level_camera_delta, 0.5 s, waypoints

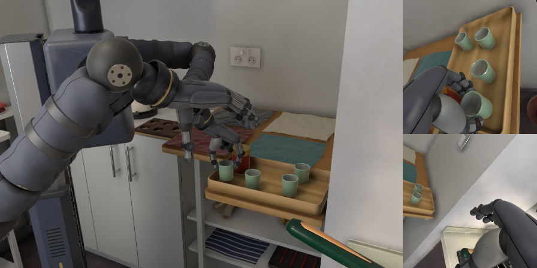R 18 248 598, 30 94 17, 82 -34 45, 96, tips 15 -12 123, 21 106 124, 4 106 125, -13 107 122, -28 104 102. L 55 493 981, 0 100 0, -99 0 -14, 35, tips 15 -20 124, 24 -71 125, 6 -69 125, -10 -42 56, -22 -42 51. Base. Camera 1421, -1 37 93, 100 3 0

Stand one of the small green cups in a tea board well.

R500500500 L512427555500499500485t501485497i499507499m500507498r500498499l500500500 B500500500
